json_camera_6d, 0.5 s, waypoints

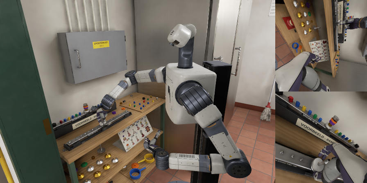R -259 225 1205, 4 94 34, -63 -24 74, 47, tips 16 15 124, 24 77 125, 6 77 125, -10 41 60, -22 40 54. L 92 273 1022, 24 -57 79, 63 -53 -57, 96, tips 15 12 123, 21 -106 124, 4 -106 125, -13 -107 122, -28 -104 102. Base. Camera 662, -4 -94 -34
{"right": {"position": [-0.259, 0.225, 1.205], "rotation": [-0.779, 0.245, -0.578, -0.626, -0.239, 0.742], "gripper": 0.047, "thumb": [0.016, 0.015, 0.124], "index": [0.024, 0.077, 0.125], "middle": [0.006, 0.077, 0.125], "ring": [-0.010, 0.041, 0.060], "little": [-0.022, 0.040, 0.054]}, "left": {"position": [0.092, 0.273, 1.022], "rotation": [-0.741, -0.631, -0.230, 0.627, -0.528, -0.573], "gripper": 0.096, "thumb": [0.015, 0.012, 0.123], "index": [0.021, -0.106, 0.124], "middle": [0.004, -0.106, 0.125], "ring": [-0.013, -0.107, 0.122], "little": [-0.028, -0.104, 0.102]}, "base": [0.000, 0.000, 0.000]}

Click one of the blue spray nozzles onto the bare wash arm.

{"right": {"position": [-0.259, 0.215, 1.202], "rotation": [-0.779, 0.245, -0.578, -0.626, -0.239, 0.742], "gripper": 0.045, "thumb": [0.015, 0.017, 0.124], "index": [0.023, 0.077, 0.125], "middle": [0.006, 0.078, 0.125], "ring": [-0.010, 0.040, 0.066], "little": [-0.021, 0.038, 0.058]}, "left": {"position": [0.092, 0.273, 1.021], "rotation": [-0.741, -0.631, -0.230, 0.627, -0.528, -0.573], "gripper": 0.096, "thumb": [0.015, 0.012, 0.123], "index": [0.021, -0.106, 0.124], "middle": [0.004, -0.106, 0.125], "ring": [-0.013, -0.107, 0.122], "little": [-0.028, -0.104, 0.102]}, "base": [0.000, 0.000, 0.000]}
